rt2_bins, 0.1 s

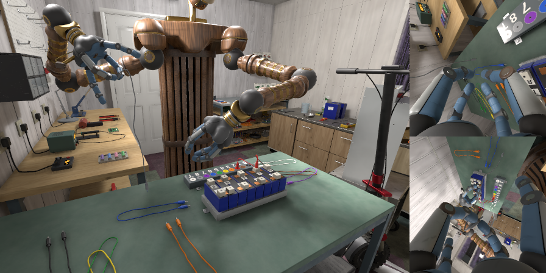R 423 -403 487, 35 61 -71, -85 52 3, 6, tips 0 -13 162, 116 0 177, 0 13 162, -116 0 177. L 562 -162 221, -35 -62 -71, -37 78 -50, 30, tips 0 25 179, 25 0 179, 0 -25 179, -25 0 179. Base. Camera 1236 -364 529, -89 32 -33, 34 94 1

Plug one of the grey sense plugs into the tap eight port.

0 128 128 128 128 128 128 255 128 128 128 128 128 128 128 128 128 128 128 128 128 128 128 128 128 128 216 128 128 128 128 128 128 128 128 128 128 128 128 128 128 128
